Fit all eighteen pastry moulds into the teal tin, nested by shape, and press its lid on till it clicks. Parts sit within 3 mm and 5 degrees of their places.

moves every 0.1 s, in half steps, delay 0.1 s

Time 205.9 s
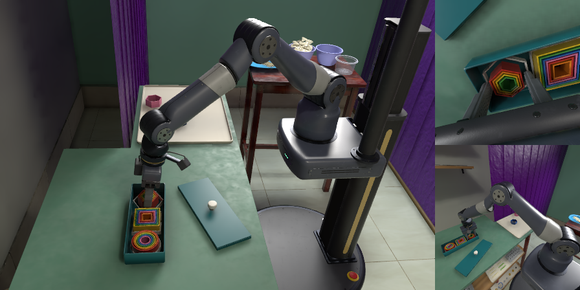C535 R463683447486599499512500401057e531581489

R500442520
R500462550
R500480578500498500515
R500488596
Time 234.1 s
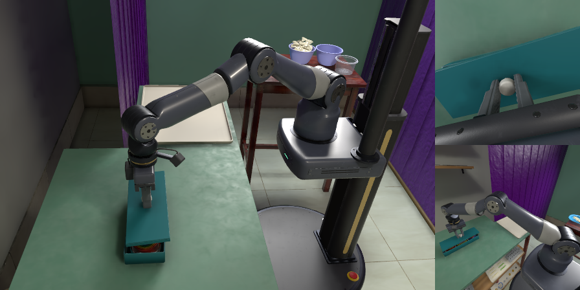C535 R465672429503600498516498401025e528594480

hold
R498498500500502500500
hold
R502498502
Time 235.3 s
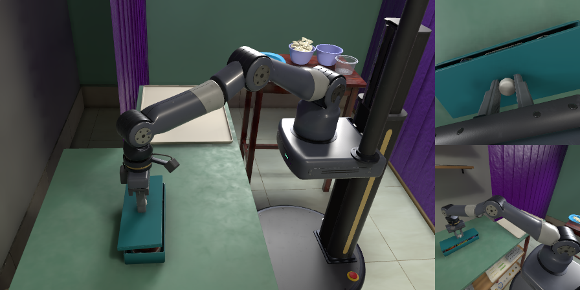C535 R463674429502600498511498401025e527597480

R508506501
R506506504
R504504504
R504504502
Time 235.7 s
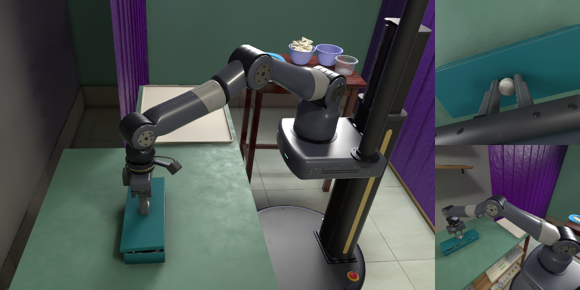C535 R465676429502600498511498401025e528596480

R504504502
R504502500
R504500500
R508500497
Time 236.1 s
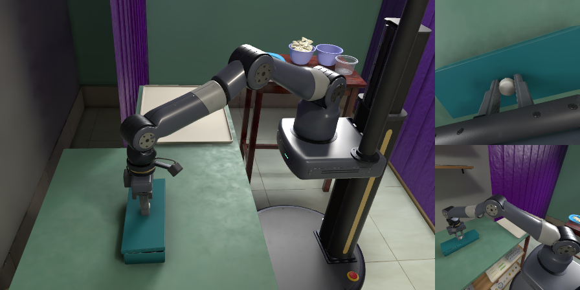C535 R465677429502600498511498401025e528596480

R510500495
R508500497500500502500
R506500500500500504500
R504500502500500506500
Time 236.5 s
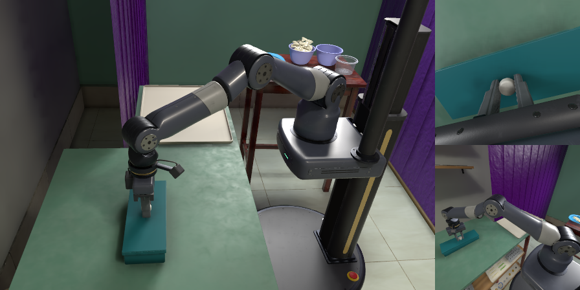C535 R466678428501600498511498401025e529595479

R504500502502500506500
R504502502502500506500
R504504502502500506500
R504504502500500504500
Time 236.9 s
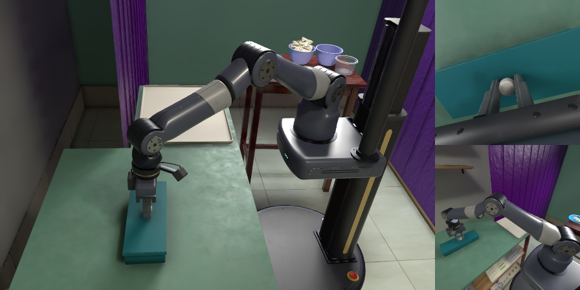C535 R466678428497600500511500401025e530593479

R502506502
R502508504
R502512504
R502516504
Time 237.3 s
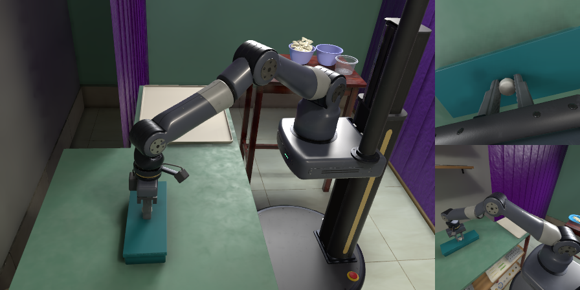C535 R466679427495600500511500401025e531593478

R502520504
R502522504
hold
hold
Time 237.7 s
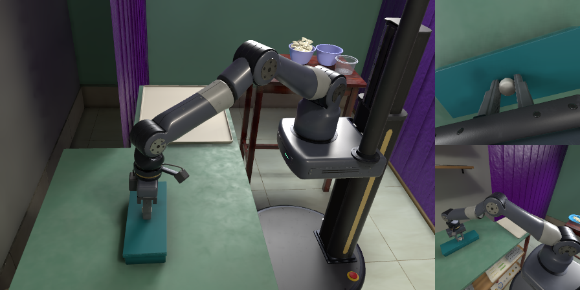C535 R466679428494600499511500401025e531593479

R504512504
R504502504502500498517
hold
R502500502
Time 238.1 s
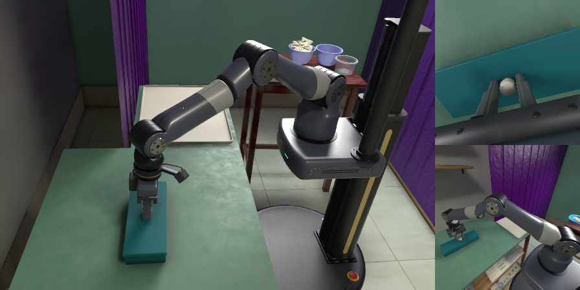C535 R466679428495600500511500401034e531593479

hold
R500498500
R500488502
R502470502
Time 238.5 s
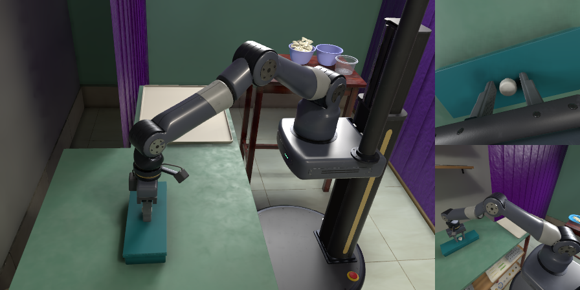C535 R466679428495600500511501401042e531593478

R504440502
R508418501
R524406504
R545404506
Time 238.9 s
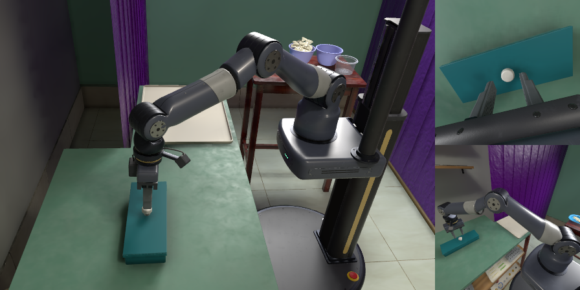C535 R468665428495600500511501401042e533588480

R567420509
R583438511
R587458511500500500500
R579474510
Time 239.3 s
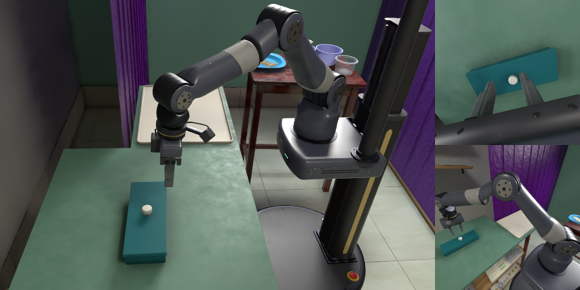C535 R480651429495600500511501401042e544571485

R557486507
R535492505
R516496503
hold
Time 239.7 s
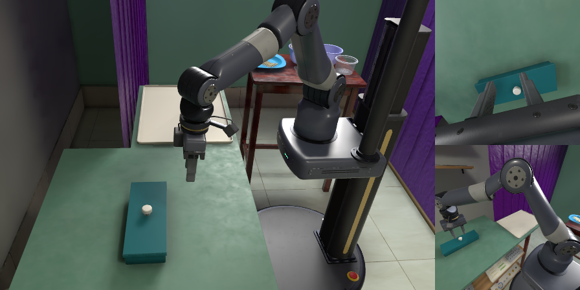C535 R494647431495600500511501401042e552562488

hold
R500500502
hold
hold
hold
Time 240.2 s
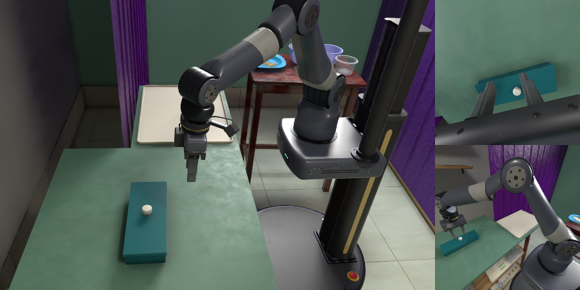C535 R494647431495600500511501401042e553562488

hold
hold
hold
hold
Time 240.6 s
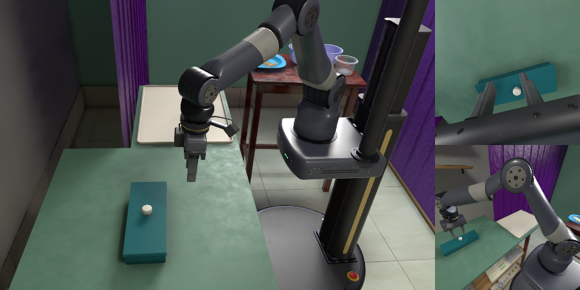C535 R494647431495600500511501401042e553562488

hold
hold
hold
hold
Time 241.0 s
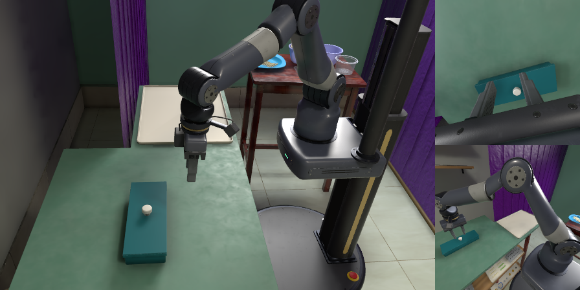C535 R494647431495600500511501401042e553562488

done
